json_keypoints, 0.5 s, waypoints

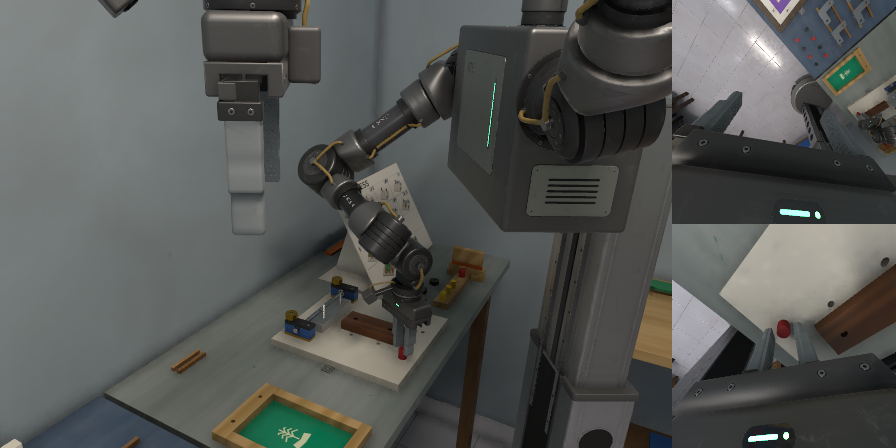R 203 -126 49, 0 0 -100, 48 -88 0, 28. L 427 477 587, 0 0 -100, 0 -100 0, 110. Base. Camera 381 856 703, -3 -93 -36, -100 2 2
{"right": {"points": [203.0, -125.8, 169.4, 191.5, -104.8, 49.5, 214.2, -146.6, 49.4]}, "left": {"points": [427.5, 477.3, 706.7, 427.5, 412.2, 586.8, 427.5, 542.2, 586.7]}, "base": [0.0, 0.0, 0.000]}

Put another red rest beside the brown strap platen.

{"right": {"points": [161.2, -196.8, 195.1, 149.6, -175.9, 75.1, 172.4, -217.7, 75.1]}, "left": {"points": [427.5, 477.2, 706.6, 427.5, 412.1, 586.6, 427.5, 542.1, 586.6]}, "base": [0.1, 0.0, 0.000]}
